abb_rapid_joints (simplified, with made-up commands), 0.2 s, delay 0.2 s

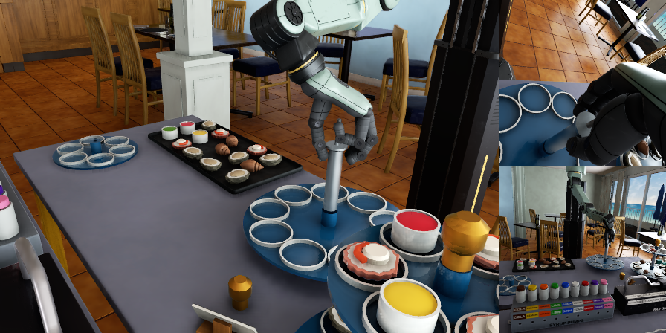R joints -32 50 38 30 -109 -123, 529 383 204, 0 0 -100, -94 35 0, 31, tips 19 30 149, 31 81 150, 8 81 150, -13 48 79. Torso joints 826. Base. Camera 903 1034 517, -27 -86 -43, -96 29 1
MoveAbsJ [-32.1,49.5,38.1,30.4,-109.2,-122.8], v10, fine, tool0;
g_MoveTo 31.4;
Set_thumb [19.4,30.4,148.9];
Set_index [30.8,80.8,150.1];
Set_middle [8.2,81.0,149.7];
Set_ring [-13.3,48.2,79.4];
Set_torso [825.9];
Set_base [0.0,0.0,0.0];

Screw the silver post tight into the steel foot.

MoveAbsJ [-30.6,44.3,48.4,34.3,-107.8,-110.5], v300, fine, tool0;
g_MoveTo 21.7;
Set_thumb [19.4,31.5,148.8];
Set_index [30.9,70.5,150.2];
Set_middle [8.2,72.4,149.7];
Set_ring [-13.3,48.2,79.5];
Set_base [0.1,0.0,0.0];
